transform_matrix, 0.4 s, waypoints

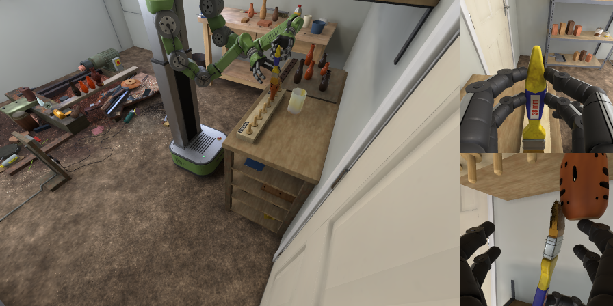R 553 21 1012, 83 -35 -43, 39 92 2, 101, tips 18 -58 146, 18 59 147, -18 58 147, -18 -57 146. L 577 11 1134, 3 -95 -29, -100 -4 2, 15, tips 19 15 146, 18 -17 146, -18 -18 145, -18 16 146. Base. Camera 841 -971 1514, -31 59 -75, 88 48 1
right matrix: -0.391 0.394 0.832 0.553 0.186 0.919 -0.348 0.021 -0.901 0.019 -0.433 1.012; gripper: 0.101; thumb: 0.018 -0.058 0.146; index: 0.018 0.059 0.147; middle: -0.018 0.058 0.147; ring: -0.018 -0.057 0.146
left matrix: 0.026 -0.999 0.032 0.577 -0.294 -0.038 -0.955 0.011 0.955 0.015 -0.295 1.134; gripper: 0.015; thumb: 0.019 0.015 0.146; index: 0.018 -0.017 0.146; middle: -0.018 -0.018 0.145; ring: -0.018 0.016 0.146
base: 0.000 0.000 0.000

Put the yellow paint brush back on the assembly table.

right matrix: -0.397 0.394 0.829 0.553 0.177 0.919 -0.352 0.021 -0.900 0.007 -0.435 1.010; gripper: 0.098; index: 0.018 0.056 0.147; ring: -0.018 -0.058 0.146
left matrix: 0.143 -0.885 0.443 0.612 -0.253 -0.466 -0.848 0.021 0.957 0.009 -0.291 1.134; gripper: 0.000; thumb: 0.018 -0.016 0.128; index: 0.020 0.024 0.121; middle: -0.016 0.024 0.120; ring: -0.016 -0.027 0.116
